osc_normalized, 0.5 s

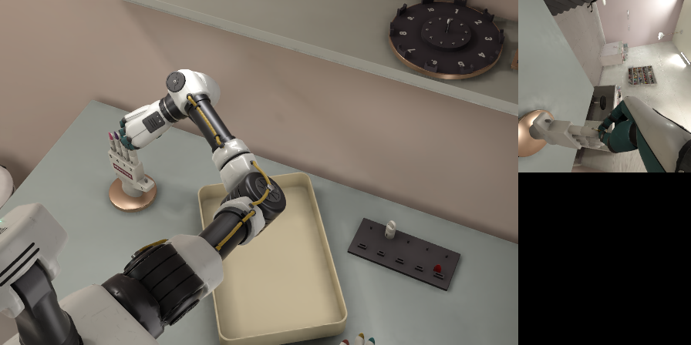R 500 -462 1043, 66 12 -74, -8 99 9, 0, tips 12 43 123, 18 53 126, 6 45 62, -10 43 56, -22 41 51. Base. Camera -495 101 2290, 45 -44 -78, -71 -71 -1

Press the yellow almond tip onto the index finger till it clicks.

[0.010, 0.005, 0.039, 0.004, 0.001, -0.001, 0.88, 0.002, -0.094, 0.019, -0.021, 0.105, 0.013, 0.000, -0.013, 0.027, 0.001, 0.000, 0.023, -0.003, -0.006, 0.020, 0.000, 0.000, 0.000]
